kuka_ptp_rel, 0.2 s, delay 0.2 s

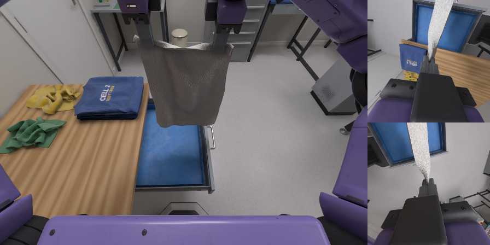R joints 118 26 100 83 -24 -139 23, 508 -91 1268, 21 0 -98, 98 0 21, 5. L joints 135 25 78 80 -19 -121 6, 509 92 1285, 20 0 -98, -98 -1 -20, 5. Torso joints 779. Base. Head 0 56. Camera 121 0 1483, 56 0 -83, 0 -100 0

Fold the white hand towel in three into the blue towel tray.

R: PTP_REL {A1 -0.29, A2 -1.65, A3 -0.01, A4 -2.11, A5 -0.78, A6 0.12, A7 -0.68}
R: GRIP(0.0)
L: PTP_REL {A1 -0.26, A2 0.09, A3 -0.45, A4 -1.02, A5 -0.23, A6 -0.60, A7 -0.79}
L: GRIP(0.0)
